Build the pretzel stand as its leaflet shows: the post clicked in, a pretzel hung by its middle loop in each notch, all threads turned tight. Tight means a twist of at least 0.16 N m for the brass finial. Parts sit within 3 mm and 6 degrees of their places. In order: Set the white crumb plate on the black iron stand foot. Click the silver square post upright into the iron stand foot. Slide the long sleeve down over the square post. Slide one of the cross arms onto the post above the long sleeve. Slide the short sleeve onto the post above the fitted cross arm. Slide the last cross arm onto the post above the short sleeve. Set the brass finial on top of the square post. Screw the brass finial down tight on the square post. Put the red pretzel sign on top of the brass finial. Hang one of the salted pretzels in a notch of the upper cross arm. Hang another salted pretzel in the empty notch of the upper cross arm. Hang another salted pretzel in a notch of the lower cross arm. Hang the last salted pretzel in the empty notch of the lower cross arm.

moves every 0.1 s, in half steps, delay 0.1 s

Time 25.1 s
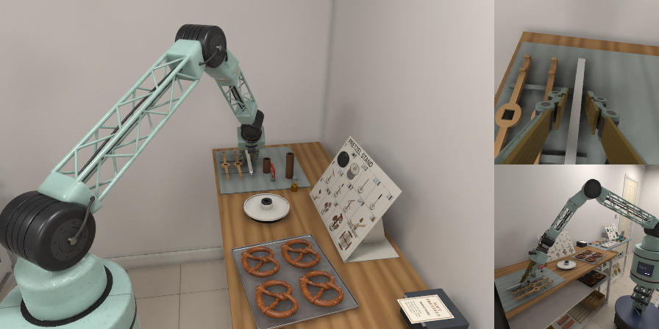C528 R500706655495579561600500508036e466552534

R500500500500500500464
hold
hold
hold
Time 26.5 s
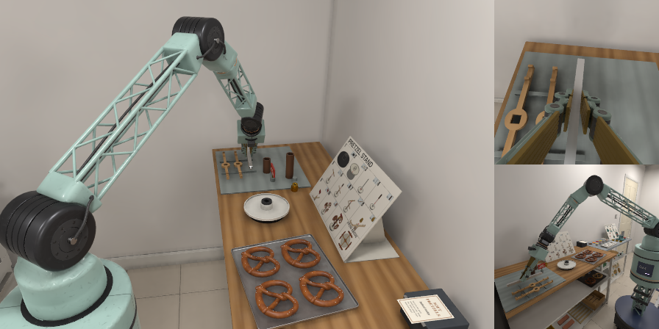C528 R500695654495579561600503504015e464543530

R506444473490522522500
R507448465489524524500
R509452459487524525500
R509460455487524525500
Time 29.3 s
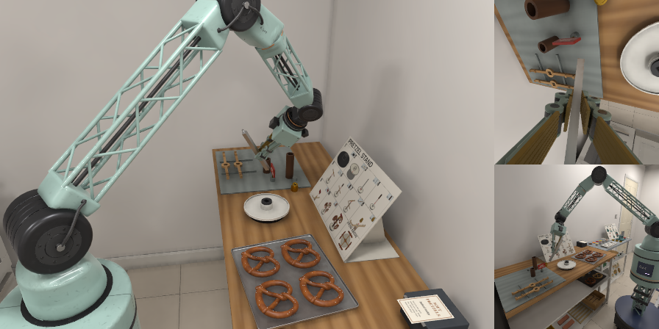C528 R513667583453575548474540412015e491519488

R511506445490522526500
R510506443490524526500
R510506443490524526500
R511510441487524525500
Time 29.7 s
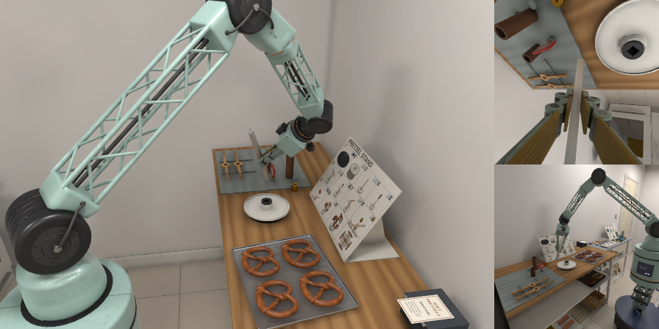C528 R516668570449569551451526417015e497520481

R511512441487524525500
R512514438489522524500
R512520438489522524500
R510522443490520522500
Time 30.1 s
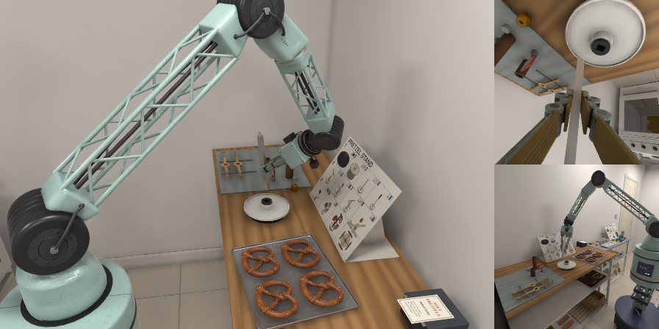C528 R518671557447564556433508426015e504522473

R507514466495512513500
hold
R500500500
R498500501497498499500
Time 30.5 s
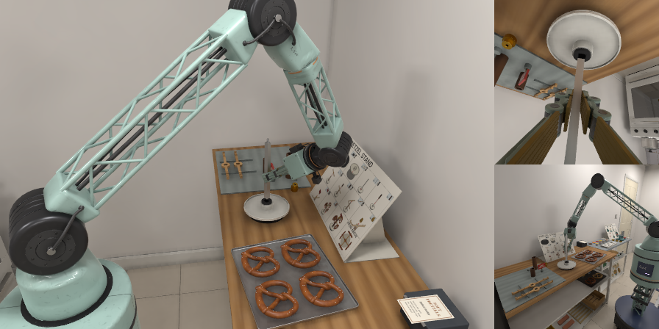C528 R520673551446561558427500432015e507524470

hold
hold
R502508499
R501516497
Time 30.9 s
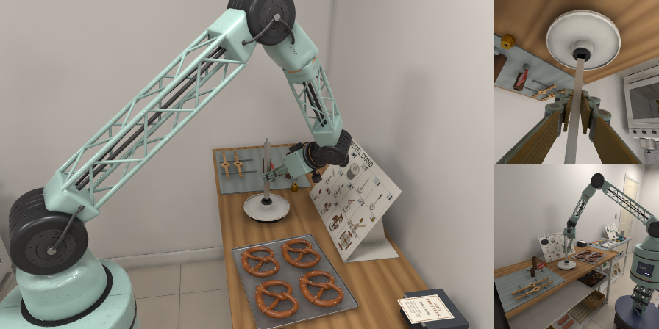C528 R519674551446562557427500431015e507524470

R502516499
R500510500
R500508500
R500508500
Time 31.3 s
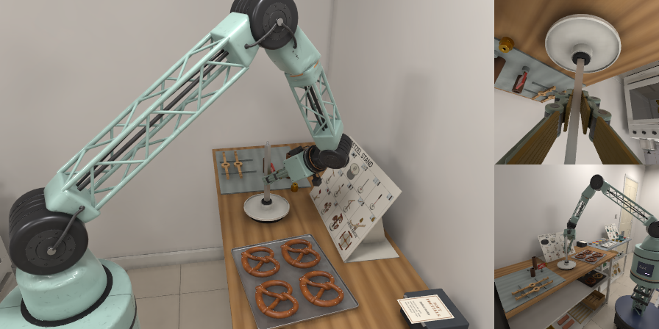C528 R520677551446561557427500431015e509526471

hold
hold
hold
R500512500
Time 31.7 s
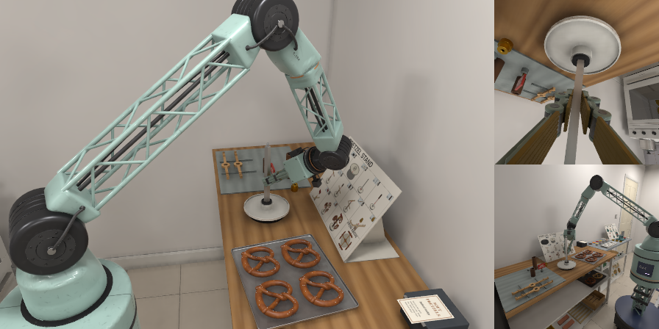C528 R520678551445561557428499431015e509527471

R500524500
R500530500
R500526500
R500520500
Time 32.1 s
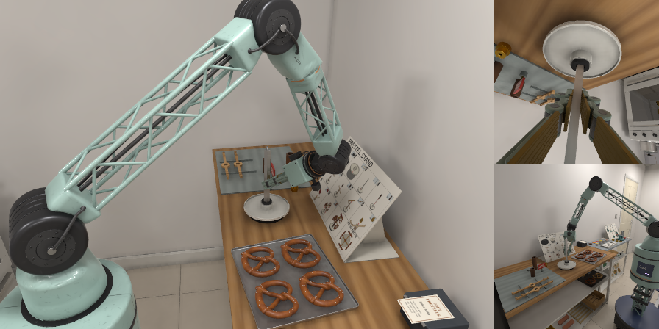C528 R519683551445561557428500431015e512531472

R498514501
R498512501
R497516503
R497516503
